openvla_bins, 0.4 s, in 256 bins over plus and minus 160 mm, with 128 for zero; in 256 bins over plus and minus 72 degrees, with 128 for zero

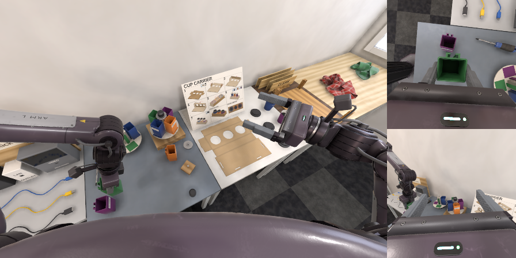R 172 -54 401, -84 -40 37, 54 -71 46, 110. L -327 209 563, -37 68 64, -44 -73 52, 55. Base. Camera 791, 0 -58 -81

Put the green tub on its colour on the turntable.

128 128 128 128 128 128 255 124 57 176 128 157 169 98 128 128 128
